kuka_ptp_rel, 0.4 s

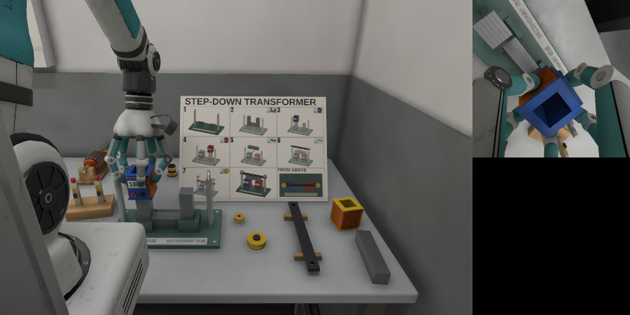R joints 4 15 122 2 59 -98, 423 -17 150, -27 5 -96, -3 100 6, 52, tips 0 -36 146, 38 -13 145, 18 28 145, -19 26 145, -33 -11 146. Torso joints 665. Base. Camera -178 -231 486, 90 -1 -43, 0 -100 1

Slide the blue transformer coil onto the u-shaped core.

PTP_REL {A1 0.12, A2 4.88, A3 0.83, A4 0.36, A5 -5.83, A6 -0.58}
GRIP(36.4)
